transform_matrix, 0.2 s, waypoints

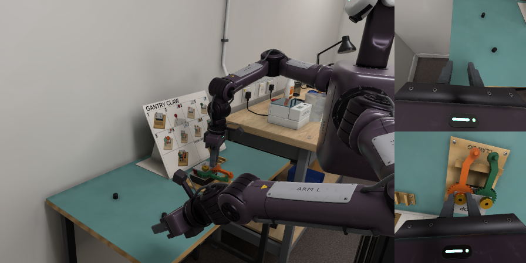R 476 -144 85, 1 0 -100, 4 100 0, 25. L 483 319 115, 71 -27 -65, -36 -93 0, 32. Base. Camera 229 920 604, 27 -90 -35, -95 -31 6
right matrix: -0.999 0.041 0.005 0.476 0.041 0.999 -0.002 -0.144 -0.005 -0.002 -1.000 0.085; gripper: 0.025
left matrix: 0.604 -0.355 0.714 0.483 -0.228 -0.935 -0.272 0.319 0.764 0.002 -0.645 0.115; gripper: 0.032
base: 0.000 0.000 0.000

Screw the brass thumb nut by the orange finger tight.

right matrix: -0.998 0.058 0.004 0.476 0.058 0.998 -0.003 -0.144 -0.004 -0.003 -1.000 0.084; gripper: 0.013
left matrix: 0.604 -0.355 0.714 0.483 -0.228 -0.935 -0.272 0.320 0.764 0.001 -0.645 0.115
